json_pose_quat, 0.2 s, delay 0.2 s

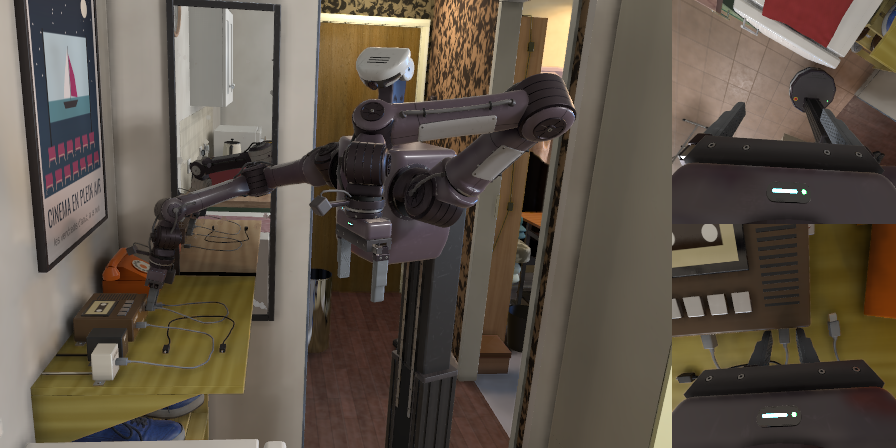R 542 -446 49, 22 -8 -97, -36 -93 0, 34. L 319 356 376, 0 0 -100, 0 -100 0, 110. Base. Camera 797 1174 732, -45 -86 -26, -89 45 5
{"right": {"position": [0.542, -0.446, 0.049], "rotation": [0.021, 0.976, -0.182, 0.116], "gripper": 0.034}, "left": {"position": [0.319, 0.356, 0.376], "rotation": [0.000, 1.000, -0.001, -0.002], "gripper": 0.110}, "base": [0.000, 0.000, 0.000]}

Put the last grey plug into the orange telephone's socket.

{"right": {"position": [0.523, -0.454, 0.084], "rotation": [0.028, 0.976, -0.168, 0.135]}, "left": {"position": [0.318, 0.356, 0.376], "rotation": [0.001, 1.000, -0.001, -0.002]}}
